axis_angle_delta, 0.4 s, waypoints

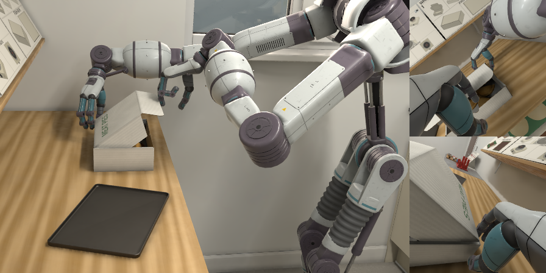R 901 -77 927, -7 20 -98, 31 94 17, 43, tips 22 26 153, 30 89 155, 6 90 154. L 626 -25 1032, 12 2 -99, -99 -1 -12, 26, tips 21 -26 153, 22 -89 155, 9 -54 93. Base. Camera 567 1588 1507, -3 -94 -34, -100 1 6

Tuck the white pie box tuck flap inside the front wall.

right position: 0.0 0.0 0.0; rotation: -0.36 -0.01 0.93 0.1; gripper: 4.3; thumb: 0.0 0.0 0.0; index: 0.0 0.0 -0.1; middle: 0.0 0.0 0.0
left position: 1.7 0.2 -4.4; rotation: 0.17 -0.99 0.00 8.0; gripper: 2.6; thumb: 0.0 0.0 0.0; index: -0.1 -0.2 0.0; middle: 0.0 0.0 0.0
base: 0.0 0.0 0.0
